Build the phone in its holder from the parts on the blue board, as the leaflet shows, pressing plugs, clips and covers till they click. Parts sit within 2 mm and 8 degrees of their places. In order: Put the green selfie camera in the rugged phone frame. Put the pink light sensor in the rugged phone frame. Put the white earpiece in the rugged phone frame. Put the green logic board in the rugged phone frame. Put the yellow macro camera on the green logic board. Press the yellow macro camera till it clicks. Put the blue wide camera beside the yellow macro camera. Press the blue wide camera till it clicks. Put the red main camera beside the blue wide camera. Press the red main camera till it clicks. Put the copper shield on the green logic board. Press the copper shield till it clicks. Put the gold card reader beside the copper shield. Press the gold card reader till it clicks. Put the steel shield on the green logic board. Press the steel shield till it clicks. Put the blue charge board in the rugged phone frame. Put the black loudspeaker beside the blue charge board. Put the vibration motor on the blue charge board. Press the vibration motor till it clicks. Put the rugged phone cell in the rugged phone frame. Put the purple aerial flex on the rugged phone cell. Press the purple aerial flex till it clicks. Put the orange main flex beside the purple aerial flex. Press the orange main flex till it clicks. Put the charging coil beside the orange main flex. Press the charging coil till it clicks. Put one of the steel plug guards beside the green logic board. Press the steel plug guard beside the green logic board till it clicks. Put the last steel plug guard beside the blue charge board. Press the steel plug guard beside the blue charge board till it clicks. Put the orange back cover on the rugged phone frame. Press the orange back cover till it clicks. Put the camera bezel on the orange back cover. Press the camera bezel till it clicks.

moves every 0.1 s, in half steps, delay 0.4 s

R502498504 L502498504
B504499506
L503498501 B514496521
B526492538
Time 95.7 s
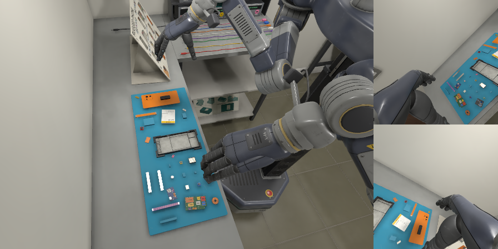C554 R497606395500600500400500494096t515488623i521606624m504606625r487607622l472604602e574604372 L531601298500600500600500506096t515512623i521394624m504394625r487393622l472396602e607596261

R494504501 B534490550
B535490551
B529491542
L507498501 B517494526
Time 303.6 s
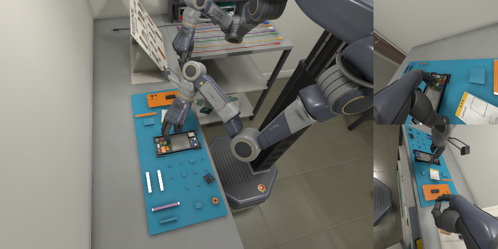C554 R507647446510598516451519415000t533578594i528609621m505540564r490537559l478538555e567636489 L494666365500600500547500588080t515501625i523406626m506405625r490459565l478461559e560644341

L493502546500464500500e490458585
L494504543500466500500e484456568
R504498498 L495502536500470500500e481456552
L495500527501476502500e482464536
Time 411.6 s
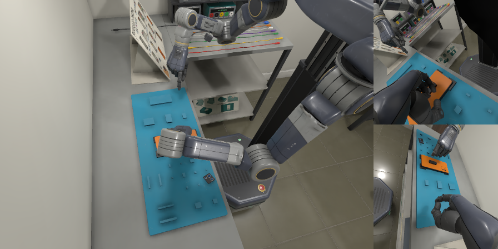C554 R502656426507598518466519408000t533578594i529610621m505540564r490537559l478538555e555636486 L509667341510599496484497401007t518469606i518436608m506457574r490460566l479461559e566643316

R500506404501496502500 L528504466499534494500e492456451
R501504402500496500500 L528504466497534495500e492454455
R501504402498496501500 L528506466497534493500e491454462
R500506404498496501500 L529508468497534493500e489458468
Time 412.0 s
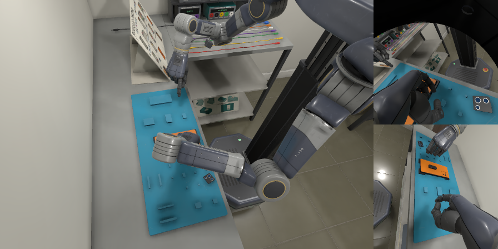C554 R502657412507598518468519407000t533578594i529610621m505540564r490537559l478538555e545636480 L516668333514599491456498410007t518469606i518436608m506457574r490460566l479461559e565633297

R500506404499496503500 L529508468496534495500e491462473
R501504411 L525508470496532495500e494468478
R502504421498496501500 L523508473497528495500e493474486
R502504439 L519508480498522496500e495480489
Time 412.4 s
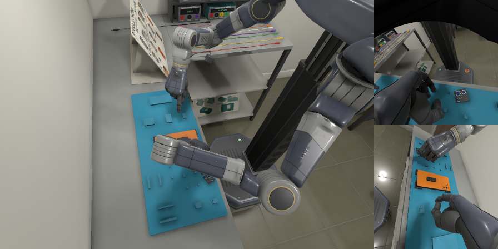C554 R502658393506598518471519406000t533578594i529610621m505540564r490537559l478538555e534635472 L521669326516598486437499423007t518469606i518436608m506457574r490460566l479461559e564625290

R501502457 L514508487497516499500e496482491
R501500479 L508504494497508499500
hold
R501498502
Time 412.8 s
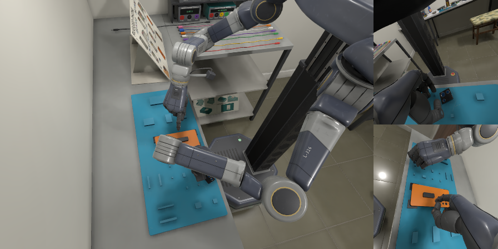C554 R502659372505598518474519405000t533578594i529610621m505540564r490537559l478538555e522631456 L527672318515597479419500442007t518469606i518436608m506457574r490460566l479461559e563617284

hold
hold
hold
R502498504 L501500502
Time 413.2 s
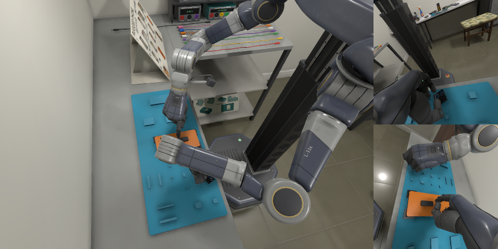C554 R501660368505598518474519405000t533578594i529610621m505540564r490537559l478538555e521630454 L528672317515596477416500446007t518469606i518436608m506457574r490460566l479461559e562616283

hold
R502500504
hold
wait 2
R503516501 Lt499508500i499492499
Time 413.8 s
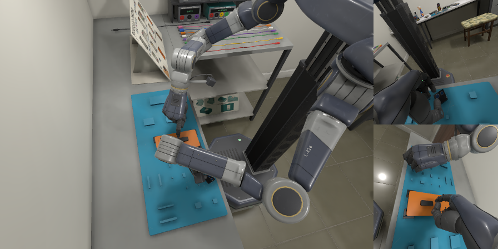C554 R501659368505598518474519405000t533578594i529610621m505540564r490537559l478538555e521631455 L528673317515596477416500446007t518469606i518436608m506457574r490460566l479461559e562616284

R503530501503498501500 Lt499509500
R501530502
R500522500500500500500 Li499498500
R501516502
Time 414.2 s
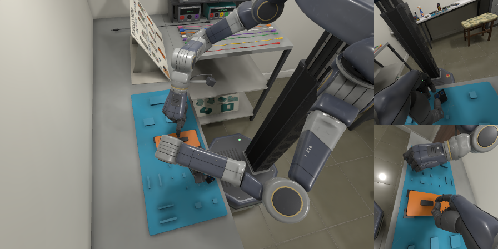C554 R501661368505598518474519405000t533578594i529610621m505540564r490537559l478538555e522631455 L528673317515596477416500446009t518470606i518435608m506457574r490460566l479461559e562616284

R503514501
R501520502
R501530502 L501500502
R502540504 L502504499
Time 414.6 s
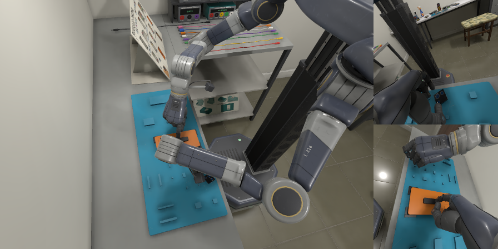C554 R501666368505598519474519405000t533578594i529610621m505540564r490537559l478538555e524633455 L528673317515596477416500446020t517478606i517429608m506457574r490460566l479461559e562616284

R504548503 L503508496e498492496
R504548503i500502500 L502510495502500499500e497486493
R503542501 L499508494e498488492
R503524501i499501500 L501508493e499492494
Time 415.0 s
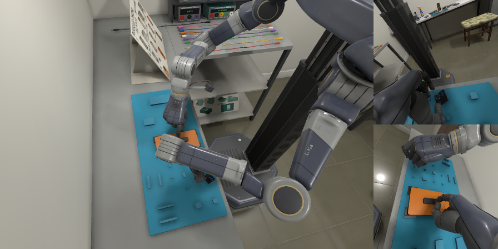C554 R501667368504599513474514404000t533578594i529609622m505540564r490537559l478538555e526635456 L529673318514596477416500446020t517478606i517429608m506457574r490460566l479461559e562616284

R504504500i499502499 L501510493502500499500e499490494
R504488498 L501510493e496488495
R504474498i499501500 L501508497e495488498
R503460501 L504506503e495488498
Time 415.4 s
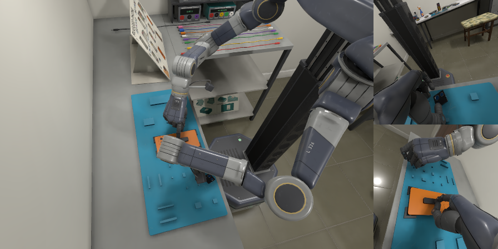C554 R501668368503599510474511404000t533578594i530610622m505540564r490537559l478538555e528636458 L529674317515596477416500446020t517478606i517429608m506457574r490460566l479461559e562614282

R505458502 L506504504e493488499
R504474503i500499500
R501490502
hold
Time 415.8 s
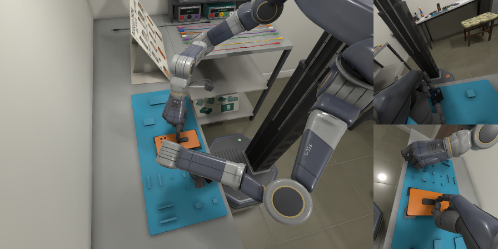C554 R501663367505598518474518405000t533578594i528611621m505540564r490537559l478538555e523632455 L529677316515596478416501446020t517478606i517429608m506457574r490460566l479461559e561611281

hold
Lt500496500i501504500
Lt500495500i501505500
hold
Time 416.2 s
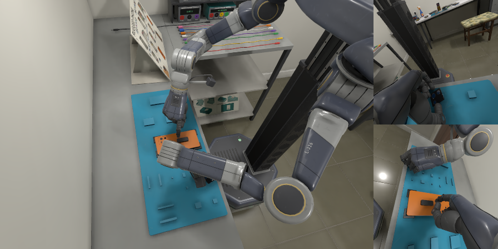C554 R501660368505598519474519405000t533578594i528610621m505540564r490537559l478538555e521631454 L529677316515596478416501446020t517478606i517429608m506457574r490460566l479461559e561610281

Li500505500
Lt500502500i499500500
Lt500501499i500502499m500500499r500500499l500500499
R503500505 Lt500500499m500500497r500500497l501499498
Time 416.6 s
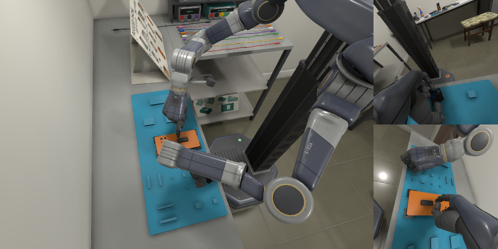C554 R501660368505598519474519405000t533578594i528610621m505540564r490537559l478538555e521631454 L529677316515596478416501446014t517474606i518433608m506457574r490460566l479461559e561610281

R500500527 Lt500498500i501503499l501500497
R496500555e520506541 L501498502t500498500m500500497r500500497
R492500584e535510563 L501494502m500500497r500499498l500500498
R491500605e550514571 L501486502i500503499r500499498e491482495
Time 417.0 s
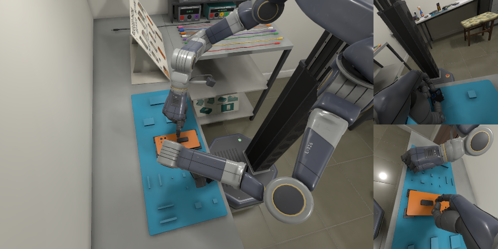C554 R501660368505598519474519405000t533578594i528610621m505540564r490537559l478538555e521631454 L529677316515596478416501446015t517475606i517434607m506457573r490460565l479461559e561610281

R490500612e560514569 L503478501m500500498l500499499e489466492
R490500609e558510561 L501474502e488462493
R492502590e549506547 L495478507501494502500e488470497
R495502567e534502533 L486486513503488501500e487482502
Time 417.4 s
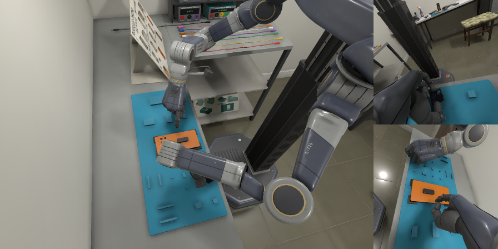C554 R499660385505598518474519405000t533578594i528610621m505540564r490537559l478538555e529633467 L529676316515596478416501446014t517474607i518434608m506457569r490459562l479461556e560609281

R498500537 L476490520504480503500e487494506
L470492526504474505500e491506509
L464492531504470505500e492508511
L461492534507466505500e490510511
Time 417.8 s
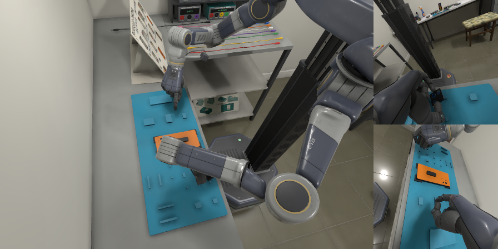C554 R497660404505598518474519405000t533578594i528610621m505540564r490537559l478538555e540635477 L528671318515597479418501442014t517474607i517434608m506457568r490459561l479460555e558602279

L459492535505466506500e491506509
L459494535503466507500
L457496536503464507500
L459498535505464506500
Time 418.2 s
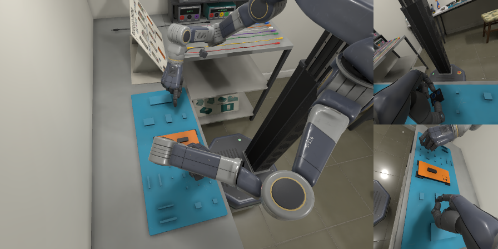C554 R497660406505598519474519405000t533578594i528610621m505540564r490537559l478538555e541635478 L520670325516598487433501426014t517474607i517434608m506457568r490459561l479460555e556604281

L459498535504466509500
L459498535503466510500
L462500536502466508500
L462502536502466508500
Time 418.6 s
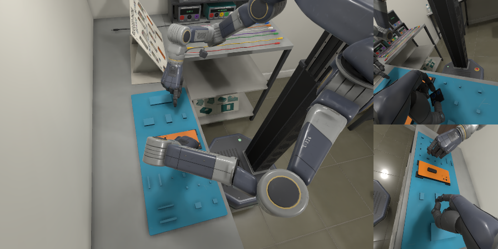C554 R497660406505598519474519405000t533578594i528610621m505540564r490537559l478538555e541635478 L510669333515599494455501411014t517474607i517434608m506457568r490459561l479460555e555606283

L460502537502466508500
L459502535502464508500
L459504535500464509500
L461506534500466509500
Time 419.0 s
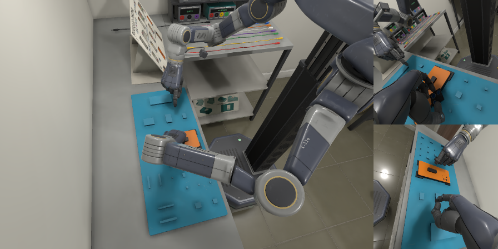C554 R497660406505598519474519405000t533578594i528610621m505540564r490537559l478538555e541635478 L501669341510599498479500402014t517474607i517434608m506457568r490459561l479460555e555608285

L465508533500470509500
L467508529500472509500
L476508523499478507500
L485508516500484504500e494498505
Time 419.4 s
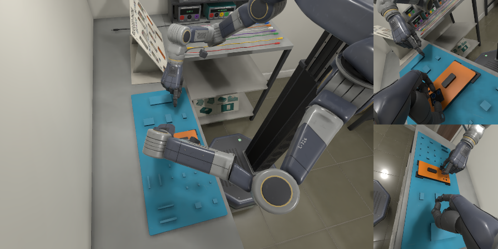C554 R497660406505598519474519405000t533578594i528610621m505540564r490537559l478538555e541635478 L492670347505600500503500400014t517474607i517434608m506457568r490459561l479460555e555610286

L494504510
L499500503
hold
hold
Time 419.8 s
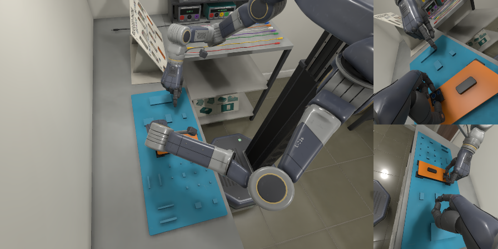C554 R497660406505598519474519405000t533578594i528610621m505540564r490537559l478538555e541635478 L485672353500600500523500403014t517474607i517434608m506457568r490459561l479460555e553612288

hold
hold
R502498499 L504498498
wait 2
L502500499
hold
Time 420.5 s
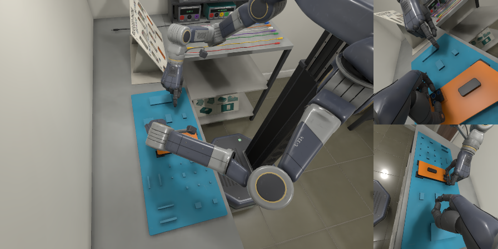C554 R497660406505598519474519405000t533578594i528610621m505540564r490537559l478538555e541635478 L485672354500600500523501403014t517474607i517434608m506457568r490459561l479460555e553612288

hold
L503502501499498498500
L503506501501496497500
L503506501501496497500
L502504499
L502502499
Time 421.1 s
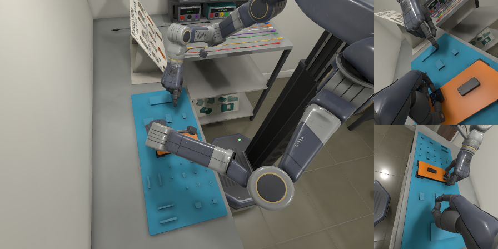C554 R497660406505598519474519405000t533578594i528610621m505540564r490537559l478538555e541635478 L485673353500600500523500403014t517474607i517434608m506457568r490459561l479460555e553612288

hold
hold
Li500502500
Lt500499500i500501500
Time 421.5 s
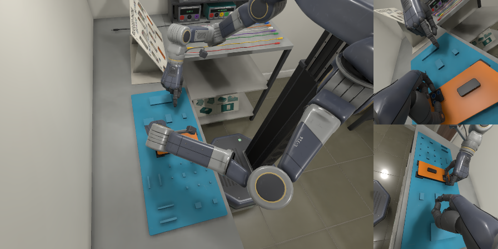C554 R497660406505598519474519405000t533578594i528610621m505540564r490537559l478538555e541635478 L485674354502600501526500403014t517474607i517434608m506457568r490459561l479460555e553612288

Lt500501500i500499500
Lt500503500i500498499
Li500497500
Lt500501500m500500502r500500502l500500502
Lm500500504l500501502
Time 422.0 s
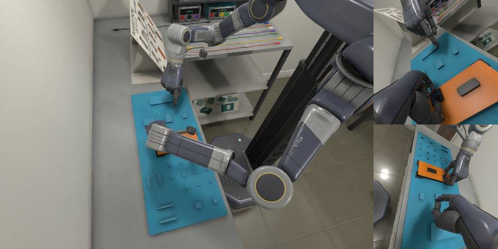C554 R497660406505598519474519405000t533578594i528610621m505540564r490537559l478538555e541635478 L485674354502600501526500403014t517474607i517434608m506457568r490459561l479460555e553612288

L502494499i500499500m500500505l500501503
L502488499r500500502l500500502
L503480501l500500502
L505478497m500500501r500500502
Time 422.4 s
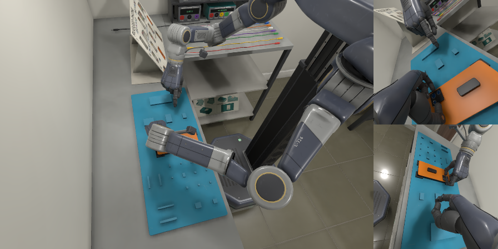C554 R497660406505598519474519405000t533578594i528610621m505540564r490537559l478538555e541635478 L485674353502600501526500403018t517477607i517431608m506457569r490459562l479460556e553612288

L511482486
L518488469r500501501
L528488451r500501501
L536486436e546494462
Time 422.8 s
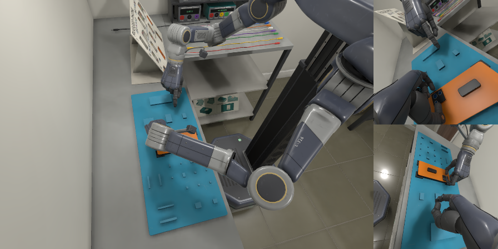C554 R497660406505598519474519405000t533578594i528610621m505540564r490537559l478538555e541635478 L485671354501600501526500403018t517476607i517430608m506457574r490459564l478461559e554611287

L543484424e555492458
L546482416500500500500e562494459
L547480413e564494462
L547480413e562492468
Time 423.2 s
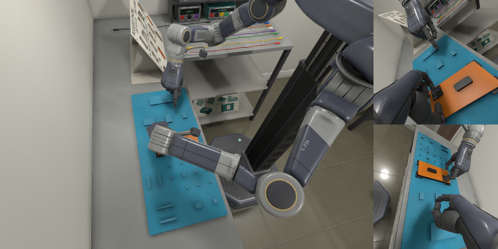C554 R497660406505598519474519405000t533578594i528610621m505540564r490537559l478538555e541635478 L489668345501600501526500403018t517476607i517430608m506457574r490460566l478461559e561611281

L548482415e560492473
R500500496 L548482415498500501500e560490478
R495500476 L548482415e558490481
R487500451 L547482413e552488484
